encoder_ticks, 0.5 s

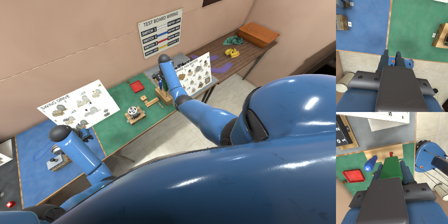R joints 3 42 61 -4 -102 71, 673 -257 1065, 2 -6 -100, -96 -26 0, 46. L joints 21 5 116 2 -109 -8, 462 354 1048, 20 5 -98, 21 -98 0, 22. Torso joints 832. Base. Camera 92 -26 1740, 45 -19 -87, -39 -92 0
2078,2527,2743,2007,889,2860,46,2286,2102,3366,2068,813,1957,22,832,0,0,2048

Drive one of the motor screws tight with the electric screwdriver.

2027,2506,2846,2006,810,2826,36,2288,2101,3367,2069,813,1955,22,832,0,0,2048
